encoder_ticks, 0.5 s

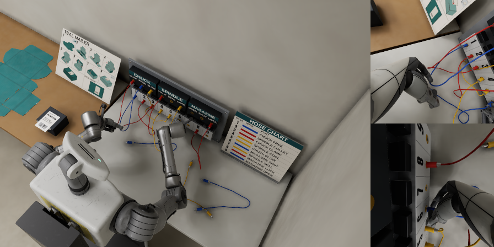R joints 36 7 -34 82 18 -74 167, 746 10 73, 63 68 -38, -3 -47 -88, 0, tips 18 39 122, 19 61 122, 7 48 68, -11 46 60. L joints 4 28 -19 138 22 -98 140, 512 220 131, 48 -69 -55, -19 -68 70, 12, tips 16 -31 122, 18 -71 123, 7 -47 80, -11 -44 71. Torso joints 775. Base. Camera -201 -482 1715, 49 23 -84, 53 -84 8
2460,2124,1665,2985,2252,1204,3944,0,18,39,122,19,61,122,7,48,68,-11,46,60,2094,2370,1833,3617,2295,929,3637,12,16,-31,122,18,-71,123,7,-47,80,-11,-44,71,775,0,0,2048

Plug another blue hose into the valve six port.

2481,2121,1671,2945,2261,1224,3936,0,21,64,109,24,38,107,7,48,67,-11,46,60,2096,2369,1833,3613,2296,930,3636,12,16,-31,122,18,-71,124,7,-47,80,-11,-44,71,775,0,0,2048
